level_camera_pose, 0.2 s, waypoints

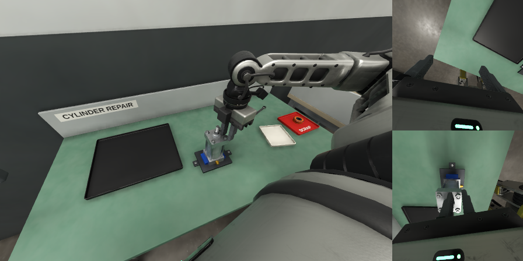R 104 316 300, 0 100 0, 57 0 -82, 20. L -409 223 77, 0 100 0, 84 0 54, 110. Base. Head -33 45. Camera 476, 0 71 71, 100 0 0
R526579325500600500557500418020 L398556269500600500584500554110 B500500500 E500500

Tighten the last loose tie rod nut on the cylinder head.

R526579325500600500541500409000 E501500
